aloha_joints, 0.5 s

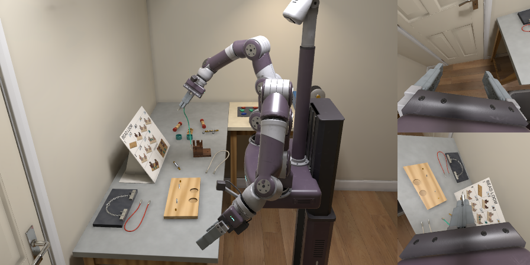R joints 36 -6 17 110 51 49 31, 432 -300 410, 60 29 -75, 80 -26 55, 3. L joints 79 -1 30 113 73 47 21, 282 506 322, 74 12 -67, -21 -90 -39, 94. Torso joints 778. Base. Camera 226 1294 1021, 8 -90 -43, -100 -7 -4
[1.378, -0.025, 0.524, 1.978, 1.279, 0.822, 0.365, 1.00, 0.636, -0.112, 0.304, 1.926, 0.894, 0.857, 0.547, 0.03, 0.778, 0.000, 0.000, 0.000]

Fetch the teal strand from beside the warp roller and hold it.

[1.378, -0.025, 0.523, 1.978, 1.279, 0.822, 0.365, 1.00, 0.636, -0.112, 0.304, 1.927, 0.894, 0.856, 0.548, 0.00, 0.778, 0.000, 0.000, 0.000]
